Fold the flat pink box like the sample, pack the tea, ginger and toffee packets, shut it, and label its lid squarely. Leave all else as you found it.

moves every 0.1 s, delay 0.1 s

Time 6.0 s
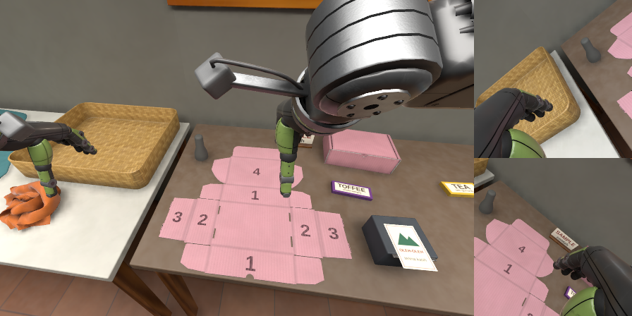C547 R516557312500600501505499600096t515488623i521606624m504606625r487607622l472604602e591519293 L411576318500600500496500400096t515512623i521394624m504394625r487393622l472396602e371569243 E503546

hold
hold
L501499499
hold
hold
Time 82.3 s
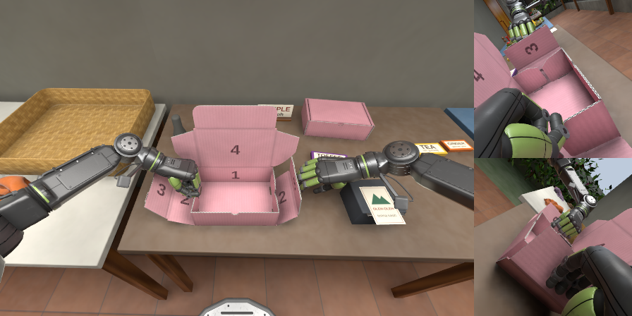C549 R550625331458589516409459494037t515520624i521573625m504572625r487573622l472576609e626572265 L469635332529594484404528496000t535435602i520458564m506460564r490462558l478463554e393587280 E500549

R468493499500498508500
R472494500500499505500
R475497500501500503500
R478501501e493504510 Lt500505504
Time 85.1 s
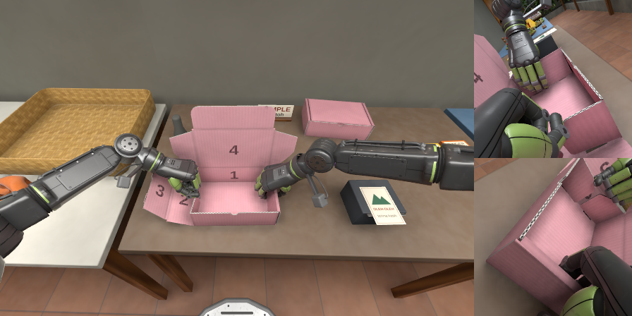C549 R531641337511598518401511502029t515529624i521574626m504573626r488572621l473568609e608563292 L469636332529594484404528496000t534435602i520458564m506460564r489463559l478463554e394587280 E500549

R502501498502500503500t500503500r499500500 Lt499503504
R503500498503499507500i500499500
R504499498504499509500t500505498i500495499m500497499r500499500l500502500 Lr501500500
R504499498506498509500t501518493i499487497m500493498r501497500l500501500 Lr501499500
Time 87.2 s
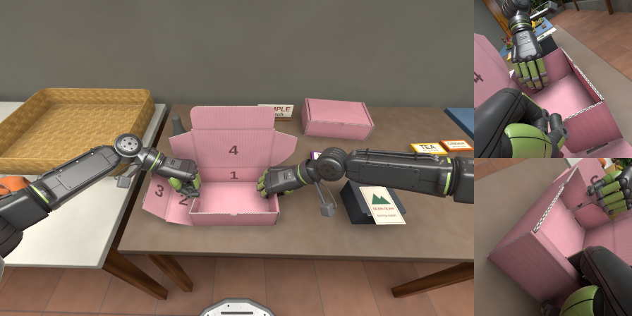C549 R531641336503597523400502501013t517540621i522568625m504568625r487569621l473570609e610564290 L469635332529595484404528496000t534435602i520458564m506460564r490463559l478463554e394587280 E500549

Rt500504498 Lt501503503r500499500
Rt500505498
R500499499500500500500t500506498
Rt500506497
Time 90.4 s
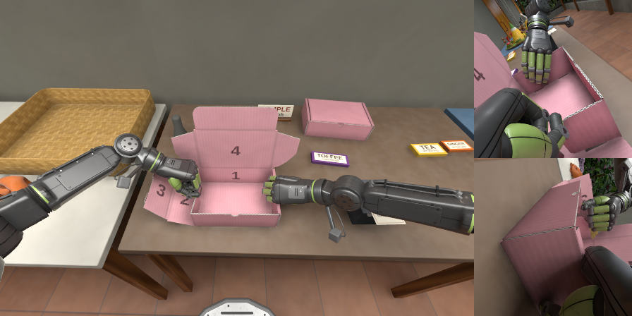C549 R532640336482577561402486490004t520541622i521559624m504560624r488561621l474563609e621575273 L469635332529595485404528496000t534435602i520458564m506460564r490462559l478463554e394587280 E500549

Rt497529484i499485494m500493496l500499500 Lr501501499
R501505499508499500500
R501505499
hold
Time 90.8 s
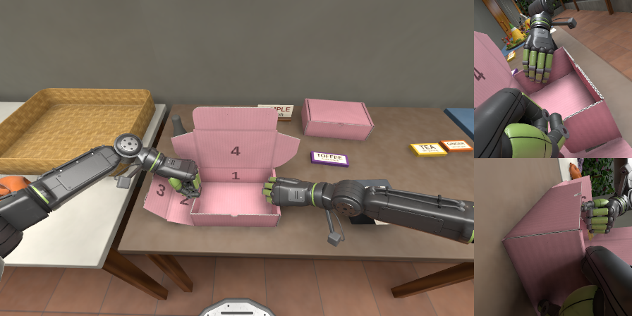C549 R532640336482576563402485490004t520541623i521559624m504560624r488561621l474563609e621577271 L469635332529595485404528496000t534435602i520458564m506460564r491463558l478463554e394587280 E500549

Rt496529484i499486494 Lr500500501
R501507499t493523489i499489496m501495498r501498500l500499500
R501509499t492518492i499492497m501496498r500499500 Lr499499501
R501510499t498517493i500493497m500498499l498499500
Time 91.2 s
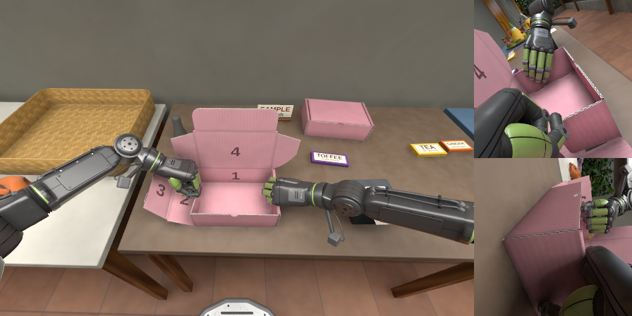C549 R532640336482576563402485490004t518540623i521559624m504560624r488561621l474563609e621577271 L469636332529595484404528496000t534434602i520458564m506460564r490463558l478463554e394587280 E500549

Rt499515494i500494498
Rt499513494i500495498m500499499
Rt498512495i499496498l500498500
Rt498511496
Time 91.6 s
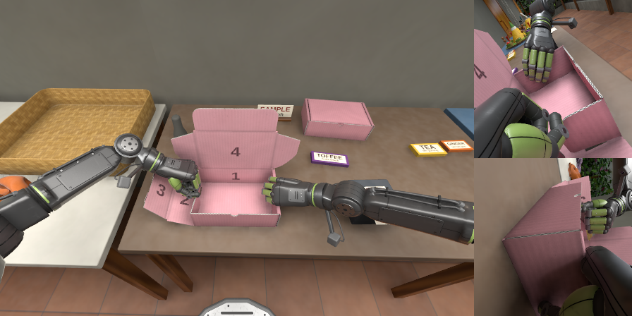C549 R531640336482575563402485489005t519539623i521559624m504560624r487561621l473563610e621577271 L469636332529594484404528496000t534434601i520458564m506460564r490462559l478463554e394588280 E500549

Rt498511496i500496499m500499500
Rt498510496i500497499l500498499
hold
Lt500504504
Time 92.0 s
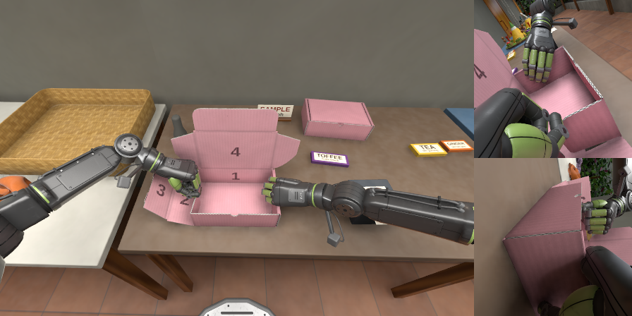C549 R531640336481575564402485489006t519539623i521559624m504560624r487561621l473562609e621577271 L469636332529594484404528496000t534434601i520458564m506460564r490462559l478463554e394588280 E500549

Rt498508497l500499500
R502511498t499503499i500499500m500499500r500499500
R502512498t500499500i500501500m500501500r500501500l500501500
R502514498t500497500i500503500m500503500r500503500l500503500 Lr501500500
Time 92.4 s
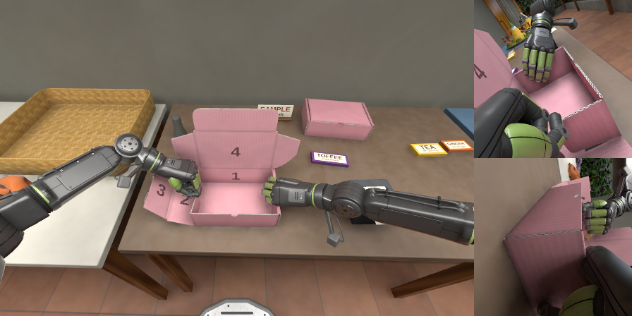C549 R531640336481574564402484489007t519538623i521560624m504560624r487561621l473562609e621577271 L469636332529594484404528496000t534434601i520458564m506460564r490462559l478463554e394588280 E500549

R502516498t500496500i500505500m500506500r500506500l500504500
R503517498t498483501i500517501m500514501r500514500l500512500
R504519498t497466500i500527501m500525501r500520501l499525500
R504520498t497470500i500523501m500522501r500523500
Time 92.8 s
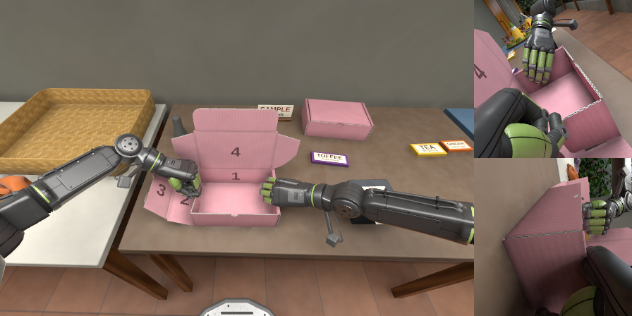C549 R531641336480574564402483489041t517520625i521577625m504576625r487575621l473577610e621577272 L469636332528595484404528496000t534434601i520458564m506460564r491462559l478463554e394588280 E500549

R504521498t498483500m500515500r500516500l500513499 Lt501505504
Ri500505500l500506498 Lr499500500
hold
Rl500503499
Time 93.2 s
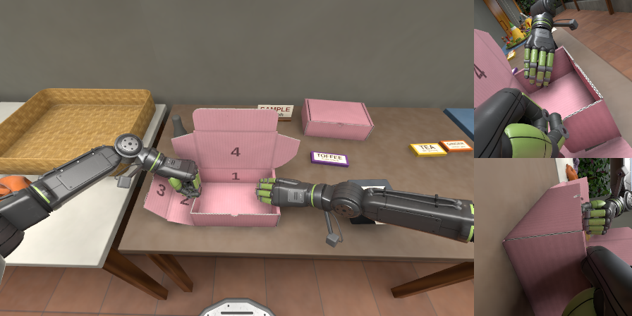C549 R531641336480575563402483489072t515503625i521591625m504590625r487591621l472591608e621576273 L469636332529594484404528496000t534435601i520458564m506460564r490462559l478463554e394588280 E500549

hold
R505513499503499497500
R505504500499499497500
R503493501497500497500
R502481500495501497500 Lt501504505
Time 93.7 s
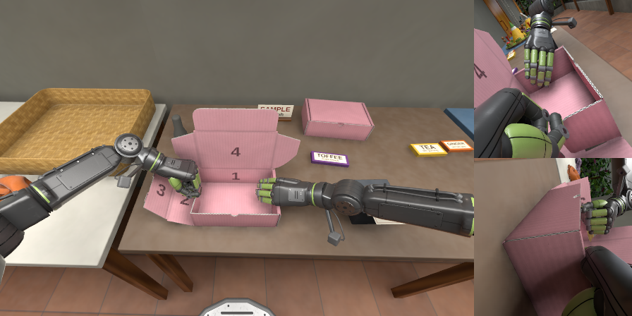C549 R531640335481579559402485489072t515503625i521591625m504590625r487591621l473593608e621571275 L469636332529594484404528496000t534435601i520458564m506460564r490462559l478463554e394587280 E500549

R501471498491502496500
R499467495487502495500e501477507
R497466494485502495500
R496468494484502495500 Lr501500500
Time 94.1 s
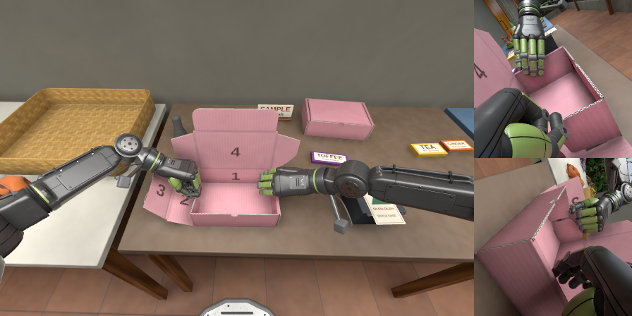C549 R532629334488588545401489495072t515503625i521591625m504590625r487591621l473593608e621562277 L469636332529594484404528496000t535434602i520458564m506460564r490462559l478463554e394587280 E500549

R488474494484502495500 Lt500505504
R478483495483501495500
R469490496483501495500
R464496496484501496500
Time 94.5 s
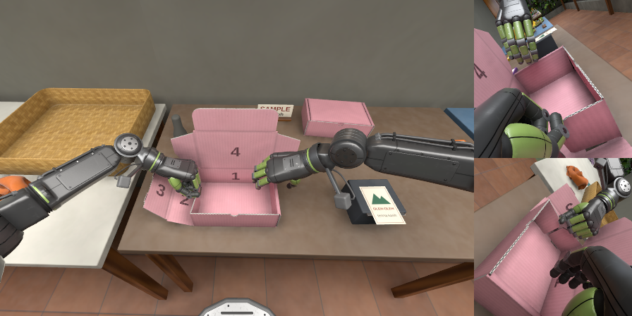C549 R525619331495597522400495499072t515503625i521591625m504590625r487591621l473593608e613558288 L469636332528594484404528496000t534435602i520458564m506460564r491462559l478463554e394587280 E500549

R465503496485501497500e466499530
R471510496487500497500 Lr499500500
R483523497493500498500
R494536498
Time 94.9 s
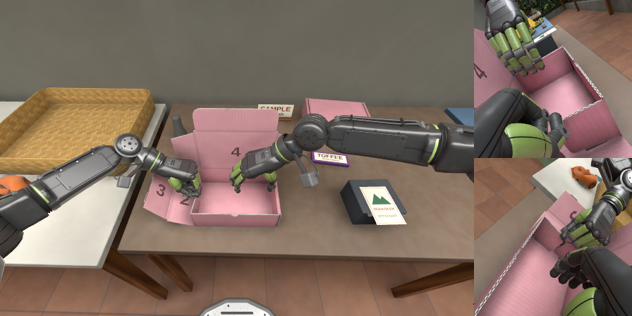C549 R512622328500600501400500500072t515503625i521591625m504590625r487591621l473593608e601560298 L469636332529594484404528496000t534435602i520458564m506460564r490462559l478463554e394587280 E500549

R500542498
R501541499500500501500e493521500
R500533499
R500522499
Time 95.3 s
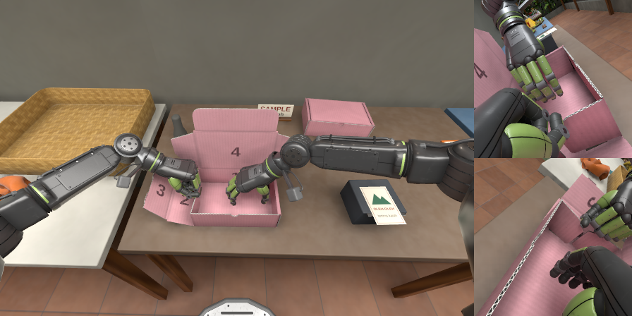C549 R511640328500600500400500500072t515503625i521591625m504590625r487591621l473593608e598569298 L469636332528594484404528496000t535435602i520458564m506460564r490462559l478463554e394587280 E500549

R500511499
R502507499500500499500
Rm499502501 Lr501500500
Rt499502500
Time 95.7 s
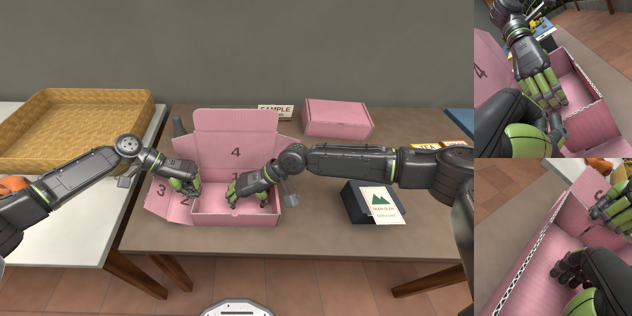C549 R510643329500600500400500500073t516502624i521591625m505589624r487591621l473593608e597570299 L469636332529594484404528495000t534435602i520458564m506460564r490462559l478463554e394588280 E500549

Rm499503501 L500503497
L498488494
R502508499 L496469491500501502500
Rt498503500m499504502 L490457491502501503500t500501501r499500500e483477495
L484457492503501503500t500497497e481475492
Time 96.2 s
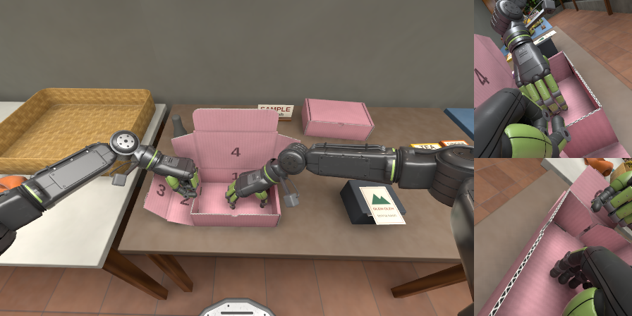C549 R510643329500600500400500500073t516501624i521591625m505589624r487591621l473593608e597570298 L468627330527595484404527496000t535439605i520458564m506460564r491462559l478463554e389582279 E500549

Rm498505502 L472463495507500503500t500496497
L460469499511500503500t500497497
Rt498504501 L452479500511501502500
Rm498506502 L449489499509501502500
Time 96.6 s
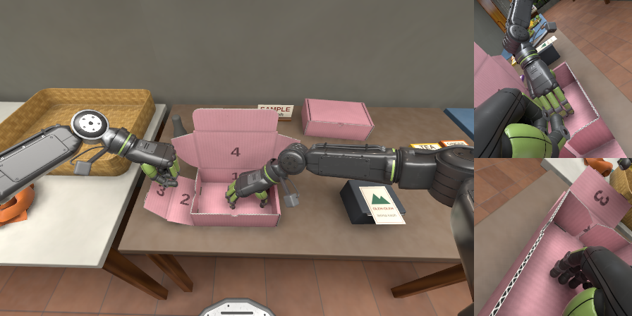C549 R510643329499600501400499500073t515502624i521591625m504589625r487591621l473593608e597570299 L453612329522597496403522500000t535436603i520458564m506460564r490462559l478463554e380573270 E500549

L448498499507500501500
R503509499t498505500m498507502 L447504499505500500500
L446506499504500500500e489487479
Rm498507502 L448506499505500501500
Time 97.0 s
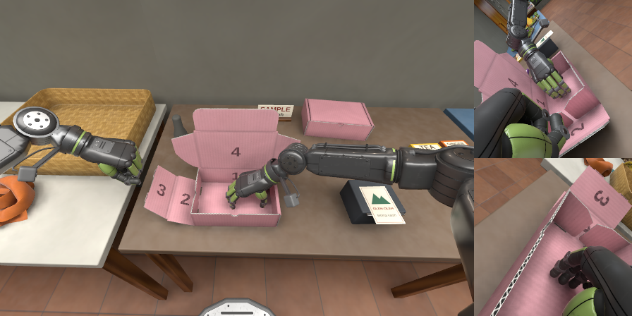C549 R511643329499600501400499500073t515502624i521591625m504589625r487591621l473593608e598570299 L430612329522597506402521502000t535435602i520458564m506460564r490462559l478463554e374568259 E500549

R502509499m498507502 L465504500
Rm498508501 L487502500
hold
Rt498505501
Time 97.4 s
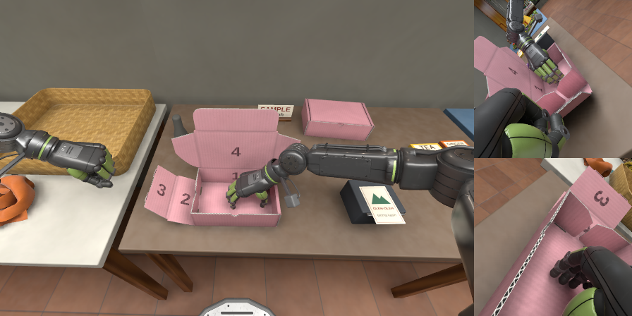C549 R511643329499600501400499500073t515502624i521591625m504589625r487591621l473593608e598570299 L418613328521597510402521503000t535435602i520458564m506460564r490462559l478463554e372566256 E500549

L502499501500500500500
Rm499509502
Rt499505500 Lt500500501i500501502
L501500500t499509509i500506520m500501509r500501503
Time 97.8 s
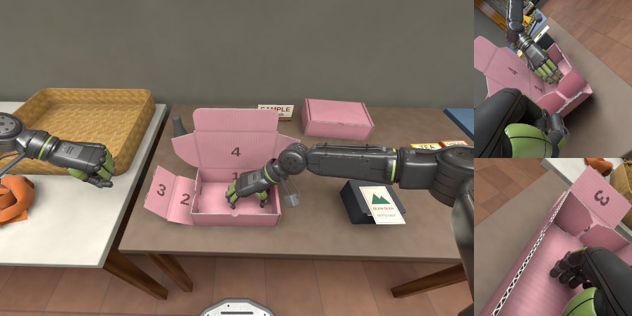C549 R511643329499600501400499501074t515502625i521591625m504591625r487591621l473593608e598570299 L418613328521597510402521503000t535435602i520458564m506460564r490462559l478463554e372566256 E500549

Lt497530521i501493548m499494535r500503522l501504509
Lt488554522i502458559m499469555r498483552l500498535
Rt498505500m499506501 Lt482562511i502436542m499436549r497450559l497468552
Lt486547501i500442512m499441526r498428537l492436539
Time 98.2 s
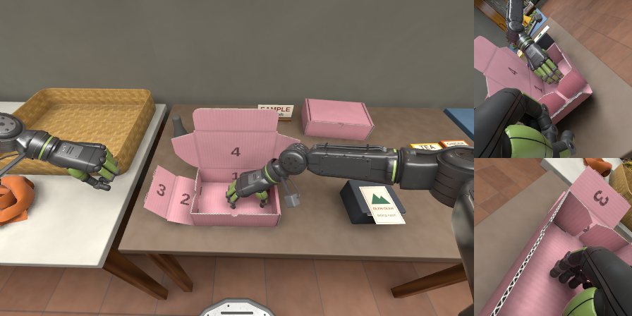C549 R511643329499600501400499501074t515503624i521591625m504592625r487591621l473593608e598570298 L418613328521597510402521503019t528475626i522438623m505445612r489459598l480466579e372566256 E500549

Lt490526496m499464505r499446511l492440514
Rt498506500 Lm500487499r501477499l498463494
Lr500493498l500486493
Rm500505501 L501505502501500499500t499489501i500509501m500509500r500508499l502510504
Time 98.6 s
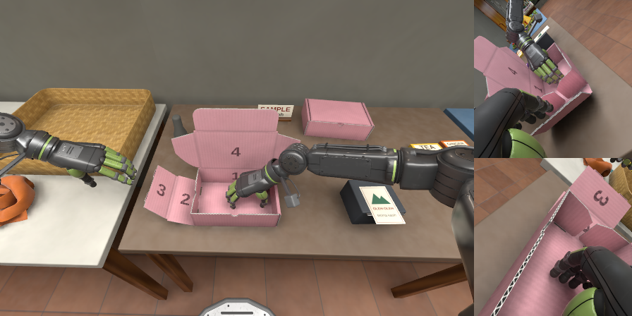C549 R511643329499600501400499501074t515503624i521591625m504592625r487591621l473593608e598570298 L418613328521597510402521503096t515511623i521396625m504395626r488396622l471400605e372566256 E500549

L503520507505501496500t500489501i500512501m500511500r500510499l501511505
R501508499 L505533510506501494500t500486501m500511500r500512500l500511504
L505538506504500495500t500489500i500505498m500511500r500512500l500512501
Rm499504502 L507536502502500496500t500489500i500506499m500512500r500513500l500510500
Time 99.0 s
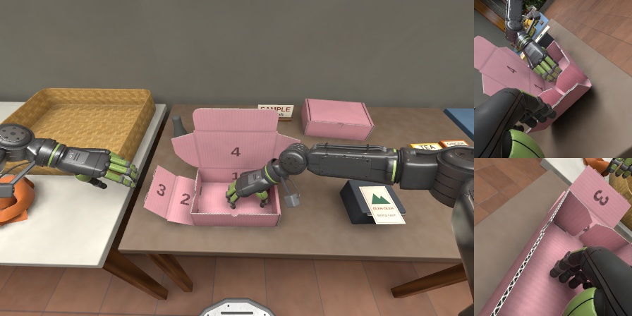C549 R511643329499600501400499501073t515503624i521591625m504592625r487591621l473593608e598570298 L419623331527595516404526505076t515498625i521408626m504406626r488407622l473413610e374572257 E500549

Rt498505501 L512529500501501496500t500489500i500510500m500512500r500512500l500507499
L517515500500501496500t500489500i500511500m500512500r500512500l500501499
L521496500t500490500i500511500m500511500r500505500l500503500
Rm499505501 L524482500t500498500i500506500m500506500r500505500
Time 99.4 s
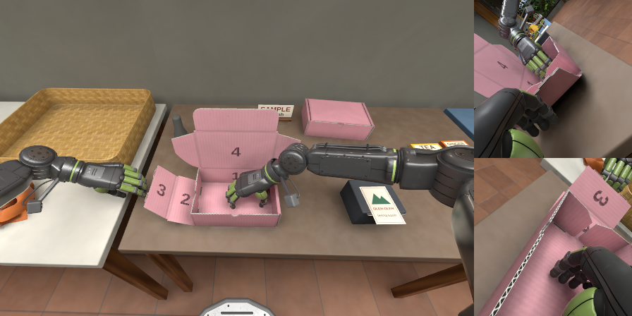C549 R511643329499600501400499501071t515504625i521591625m504591626r487591621l473593608e598570298 L425633331533593516405532506049t515484625i521420626m504422626r488423622l473422609e376577259 E500549

Rt499503500 L526478499t500497500i500505500m500503500
L527484499500500499500t500496499i500503499m500502499e500496504
Rt499502500 L526497499500501497500t501486498i500508499m500504499e503502506
L527505500500501495500t502479495i500511498m500505498
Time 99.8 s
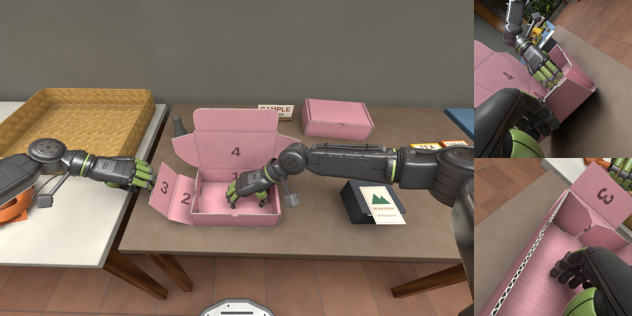C549 R510643329499600501400499501071t514505625i521591625m504591626r487591621l473593608e598570299 L436626331533593516406533507037t515479624i521426625m504428625r488426622l473424610e376576260 E500549

Rt499501500 L532502500500501492500t500503500i500499500m500498500
L536495500500502490500
Rt499501500 L536492500500502491500i500494501m499495501
Rm499505501 L534493499500501493500m499496502
